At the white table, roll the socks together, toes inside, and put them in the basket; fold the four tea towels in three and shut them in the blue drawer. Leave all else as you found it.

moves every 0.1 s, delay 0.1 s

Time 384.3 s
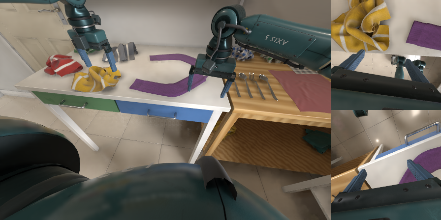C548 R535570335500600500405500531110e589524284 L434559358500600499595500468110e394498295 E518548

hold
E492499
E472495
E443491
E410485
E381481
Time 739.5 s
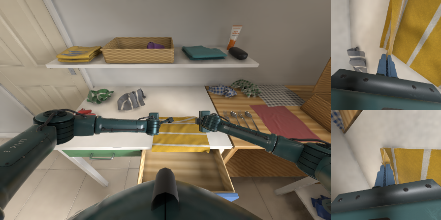C543 R549634372500570572501572430002e602577282 L484633366500569572500572431002e419566302 E500543

R501491516499500500500 L500486513499500500500
R500494518499500500500 L500490514498500500500
R500496519499500500500 L499493516
R500499517 L499497515e506494504
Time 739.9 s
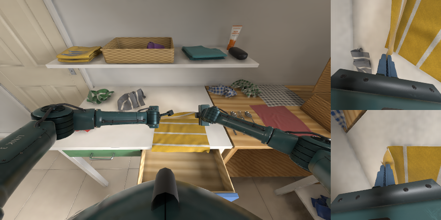C543 R549630380500571571501571429002e599574286 L484627371499571570500570429002e419562303 E500543

R500501514 L499500511
R501505504 L500506502
R501509495501500500500 L500513494501500500500
R501511490502500500500 L500517490502500500500
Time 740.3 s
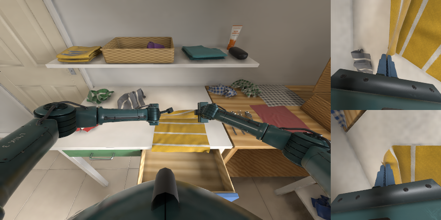C543 R549631384499571570501570429002e596574289 L484629374499571570500570429002e421561304 E500543

R500511490 L500517489503499500500
R500510491502500500500 L499516490
R500509492502500500500 L500515490502500500500
R501507494502500500500 L500511493
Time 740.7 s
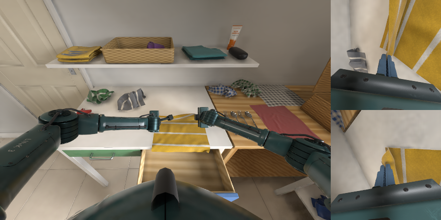C543 R549636380499569572501572431002e597577286 L484635370499569572501572431002e421566303 E500543

R500505496 L500508495
hold
R500501499 L500501499
hold
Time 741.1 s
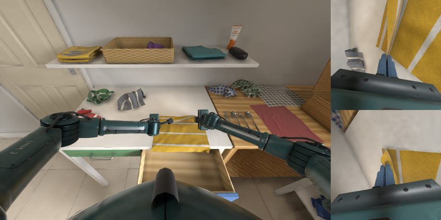C543 R549637378499568573501573432002e598578284 L484638368499568573501573432002e421568302 E500543

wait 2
R500500499 L499500499501500501500
R500500496
R501501493500501499500 L500501497
R501501490 L500501496
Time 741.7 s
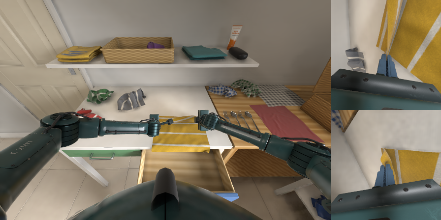C543 R549638377499568573501573432002e598579283 L484638368499568573500573432002e421568301 E500543

R501501489 L499501495
R501500489 L499500495
R501500492 L500500496
R501501495 L500500497
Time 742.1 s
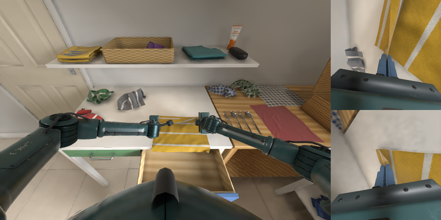C543 R549638373500568573501573432002e600579281 L484638366499568573500573432002e420569301 E500543

R500501498
hold
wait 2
R500500500500500500507 L500500500500500500510
L500500500500500500507
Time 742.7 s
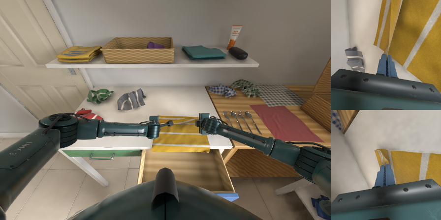C543 R549638372500568573501573432002e601579280 L484638365499568573500573432002e420569301 E500543

hold
R500500500500500500497
hold
hold
